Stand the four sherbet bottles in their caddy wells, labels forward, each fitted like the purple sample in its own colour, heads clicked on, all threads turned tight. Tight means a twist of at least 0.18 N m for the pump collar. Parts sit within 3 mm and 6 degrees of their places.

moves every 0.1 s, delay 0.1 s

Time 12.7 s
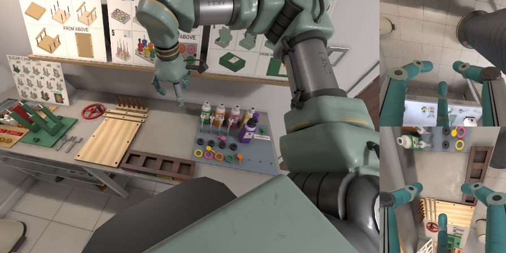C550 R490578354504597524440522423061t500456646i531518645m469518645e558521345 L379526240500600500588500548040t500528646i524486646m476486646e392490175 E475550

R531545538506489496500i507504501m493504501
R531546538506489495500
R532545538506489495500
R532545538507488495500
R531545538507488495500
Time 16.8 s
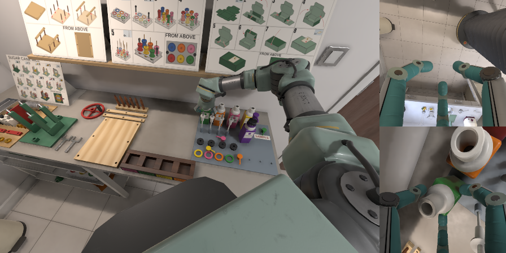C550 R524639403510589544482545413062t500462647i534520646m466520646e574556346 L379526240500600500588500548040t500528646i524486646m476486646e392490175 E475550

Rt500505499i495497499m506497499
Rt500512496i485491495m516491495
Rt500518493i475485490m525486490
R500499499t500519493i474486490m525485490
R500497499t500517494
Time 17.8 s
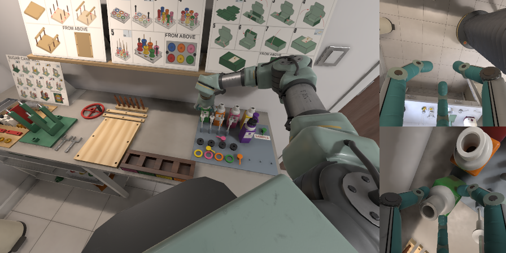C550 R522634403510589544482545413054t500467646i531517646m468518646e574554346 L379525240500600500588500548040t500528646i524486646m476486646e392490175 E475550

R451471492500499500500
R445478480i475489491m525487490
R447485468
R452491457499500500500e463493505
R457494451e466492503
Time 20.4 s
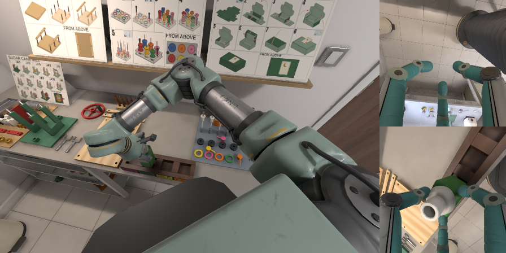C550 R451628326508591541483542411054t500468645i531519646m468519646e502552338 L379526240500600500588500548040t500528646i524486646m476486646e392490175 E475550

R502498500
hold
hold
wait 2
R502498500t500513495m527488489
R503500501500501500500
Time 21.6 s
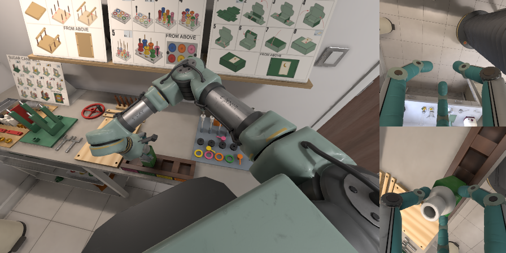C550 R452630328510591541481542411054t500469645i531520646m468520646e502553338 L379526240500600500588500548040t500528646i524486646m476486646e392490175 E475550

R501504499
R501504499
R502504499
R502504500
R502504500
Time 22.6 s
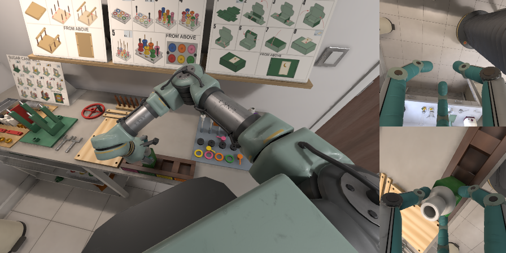C550 R452636328510591541481542411054t500469645i531520646m468520646e502557338 L379526240500600500588500548040t500528646i524486646m476486646e393490175 E475550

R502504499
R502505499
R502505499e497502498
Re497501498
R502501500
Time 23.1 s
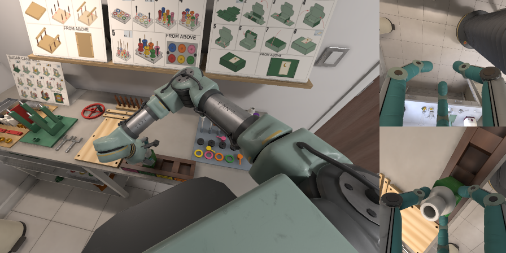C550 R452638328510591541481542411054t500469645i531520646m468520646e502559337 L379526240500600500588500548040t500528646i524486646m476486646e393490175 E475550

R502498499t500511497
hold
hold
hold
hold
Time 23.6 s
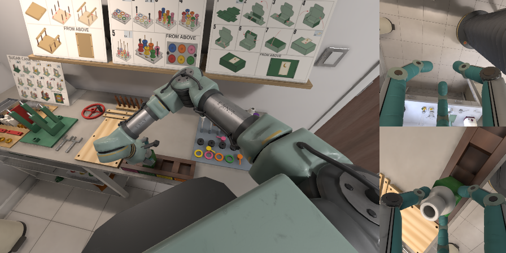C550 R452639327510591541481542411054t500468646i531519646m468520646e502559337 L379526241500600500588500548040t500528646i524486646m476486646e392490175 E475550

hold
R501499500t500506499i485495496m515495496
Rt500499500i500500501m501500500
Rt500499500i501501500m499501500
Rt500498500i502501500m498501500
Rt500497500i502502500m498502500
Rt500492500i505503500m496503500
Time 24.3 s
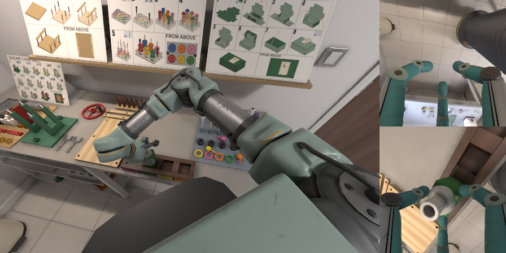C550 R451639328510591541481542411060t500466646i533520646m465521646e501559337 L379526241500600500588500548040t500528646i524486646m476486646e392490175 E475550

Rt500492500i505502500m496503500
Ri503500500m498501500
Rm501499500
hold
R502495499
R501489497m500499500
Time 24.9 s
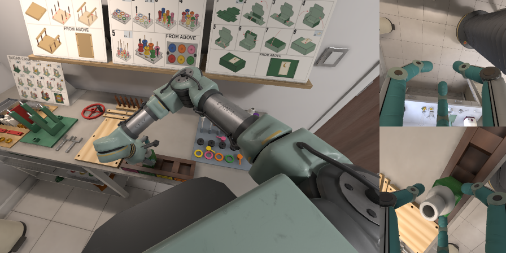C550 R452638328510591541481542411070t500457646i538522646m463522646e501558337 L379526241500600500588500548040t500528646i524486646m476486646e392490175 E475550

R501479495t500499500m499500500
R500467493
R502461495
R508463500
R520469510500501501500
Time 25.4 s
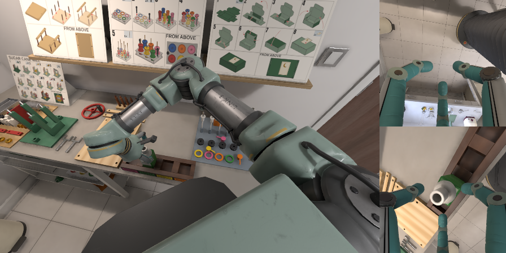C550 R452627326510591541481542411071t500457646i538522646m462522646e501551337 L379526240500600500588500548040t500528646i524486646m476486646e392490175 E475550

R533474522
R544480531
R550486536501500500500
R553492537
R553496537
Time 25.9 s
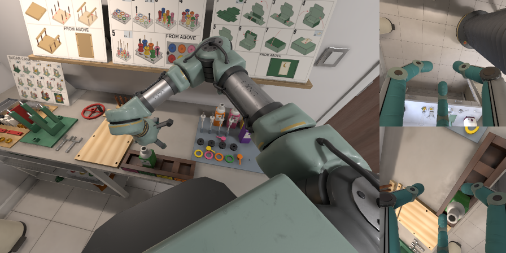C550 R470618339509590542480543412071t500457646i538522646m462522646e522542346 L379526241500600500588500548040t500528646i524486646m476486646e392490175 E475550

R553497537501500500500
R554498537
R554497537502499500500
R554497537
R554498537
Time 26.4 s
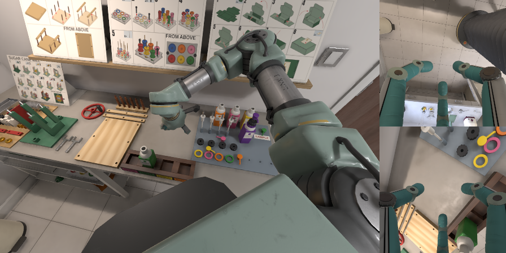C550 R490617354509590543480544412071t500457646i538522646m462522646e545540350 L379526240500600500588500548040t500528646i524486646m476486646e392490175 E475550

R553498537501500500500
R553498537
R553496537
R553497537501500500500
R553498537502500500500
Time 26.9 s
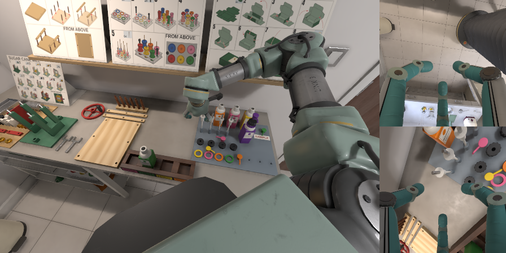C550 R513617371509590544481545413071t500457646i538522646m462522646e572540347 L379526240500600500588500548040t500528646i524486646m476486646e392490175 E475550

R553502537
R552508538e538507483
R549515536501499500500
R544520533500498499500
R535519527
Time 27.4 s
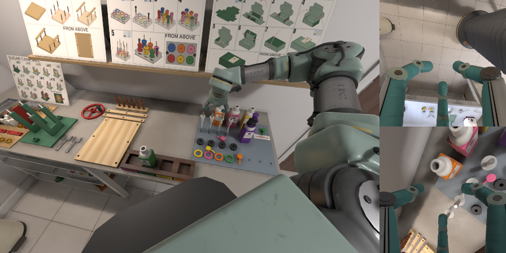C550 R537621390508589545482546413071t500457646i538522646m462522646e593544338 L379526240500600500588500548040t500528646i524486646m476486646e392490175 E475550

R525515519499499499500
R515508511
R507503504500499500500
hold
hold
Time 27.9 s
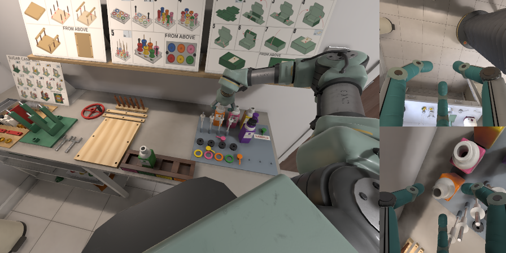C550 R544625395508589544483545412071t500457646i538522646m462522646e596547337 L379526240500600500588500548040t500528646i524486646m476486646e392490175 E475550

hold
hold
hold
R500499499
R499499499
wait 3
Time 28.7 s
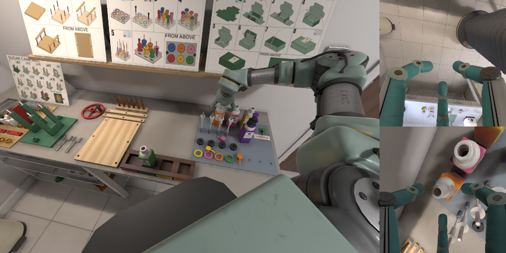C550 R544626395508589544483545412071t500457646i538522646m462522646e596547337 L379526240500600500588500548040t500528646i524486646m476486646e392490175 E475550

R500502500
R500507501500501500500
R500516504
R500523506
R500526506
R502525505
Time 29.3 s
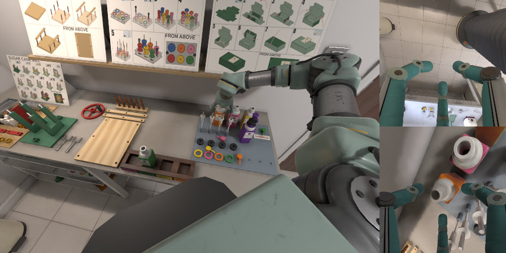C550 R543631397509589544483545412071t500457646i538522646m462522646e594549338 L379526240500600500588500548040t500528646i524486646m476486646e392490175 E475550

R502519504
R501513502
R500506501
hold
hold
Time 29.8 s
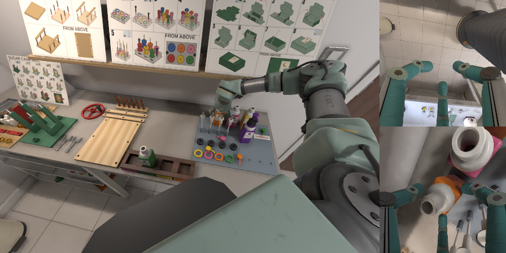C550 R544639399509589544483545412071t500457646i538522646m462522646e592554339 L379526240500600500588500548040t500528646i524486646m476486646e392490175 E475550

Rt500504500i496498500m503498500
Rm504497500
Rt500505500i496498500
Rt500505500i499500500m504498500
Rt500505500i501500500m504498500
Rt500499500m504498500
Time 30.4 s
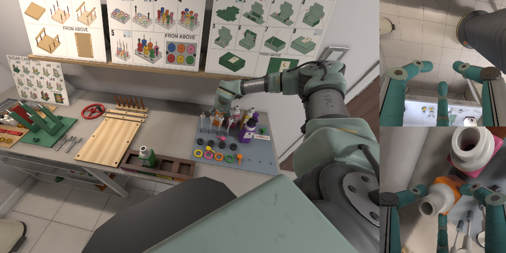C550 R544639399509589544483545412063t500462646i535520647m466519646e592554339 L379526240500600500588500548040t500528646i524486646m476486646e392490175 E475550

Rt500503499i495497499m504498499
Rt500511497i485492496m513493496
Rt500519494i477487492m521488492
Rt500520493i475486490m524486490
R501497499t500518494
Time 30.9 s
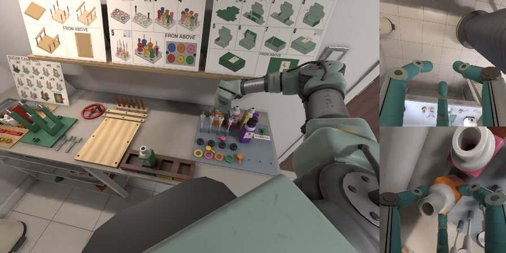C550 R544639399509589544483545412056t500466645i533519646m469517646e592554339 L379526240500600500588500548040t500528646i524486646m476486646e392490175 E475550

R501492499i476485491
R499486499501501500500e499491501
R492478500t500516495m524488490
R482475500
R467473500
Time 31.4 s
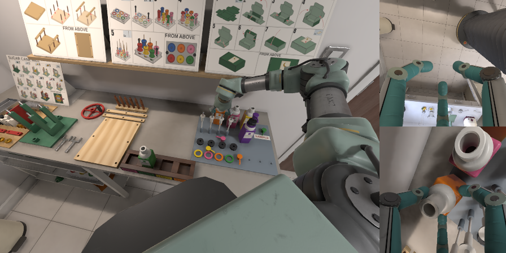C550 R542635399509589544482545413055t500467645i533519646m469517646e590551340 L379526240500600500588500548040t500528646i524486646m476486646e391490175 E475550

R453474500
R444475498500500501500
R441476494
R442476488e457487514
R445477480e456484512
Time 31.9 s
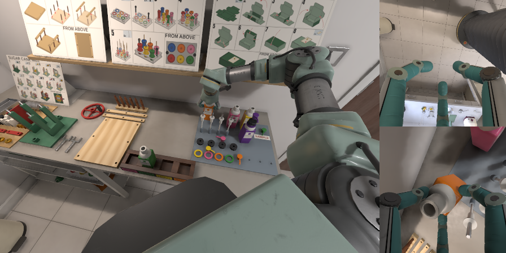C550 R521625398508589544481545413055t500467645i533519646m470517646e575546346 L379526240500600500588500548040t500528646i524486646m476486646e392490175 E475550

R452480469
R460485459
R471492450
R479497443499500500500
R486502439
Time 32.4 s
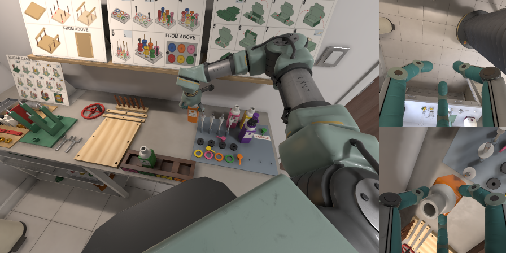C550 R502619382508589545481545413055t500467645i533519646m470517646e562541349 L379526240500600500588500548040t500528646i524486646m476486646e392490175 E475550

R490505438499499500500m524489490
R493507437499499500500
R494508436
R493507436498500500500e471504503
R493507437
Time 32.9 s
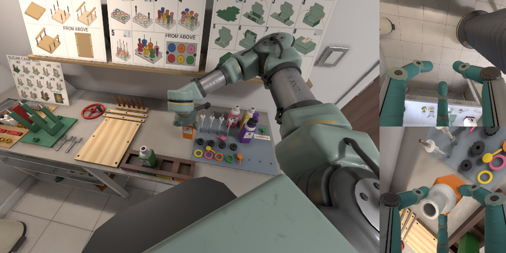C550 R498622355508590544482544412055t500467645i533519646m470518646e553542350 L379526240500600500588500548040t500528646i524486646m476486646e392490175 E475550

R492507437
R493508437499499500500
R494507441499499500500
R495507446
R497505459499500500500
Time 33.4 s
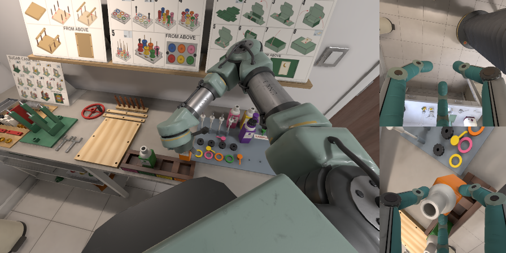C550 R494626328508590542483543411055t500467645i533519646m470518646e533548349 L379526240500600500588500548040t500528646i524486646m476486646e392490175 E475550

R498504471
R500501485
hold
hold
hold
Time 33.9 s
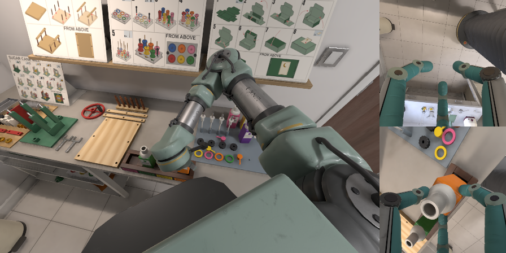C550 R494628318508591542483542411055t500467645i533519646m470518646e526551348 L379526241500600500588500548040t500528646i524486646m476486646e392490175 E475550

hold
hold
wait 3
R502498500
hold
hold
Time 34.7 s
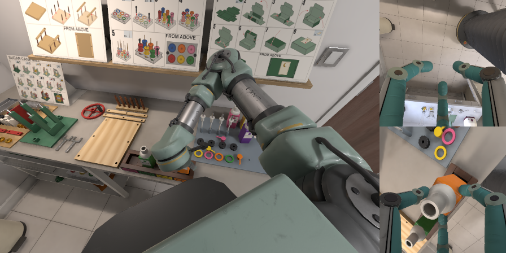C550 R493628319508591541483542411055t500467645i533519646m470518646e526551348 L379526240500600500588500548040t500528646i524486646m476486646e392490175 E475550

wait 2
R501500500499500500500
R501502501499499499500
R501504502499499499500
R502504502499499499500
R501504501499499500500
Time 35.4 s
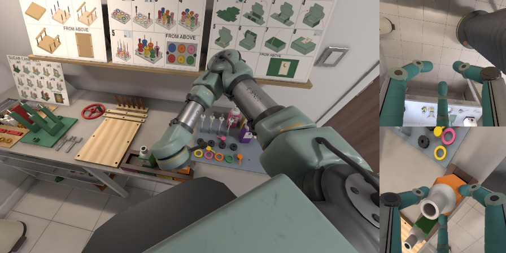C550 R493630319508591540484541410055t500467645i533519646m470518646e528552348 L379526240500600500588500548040t500528646i524486646m476486646e392490175 E475550

R501504500t500515496i475484490m525489490
R501504500
R502504500
R502504499
R501505499
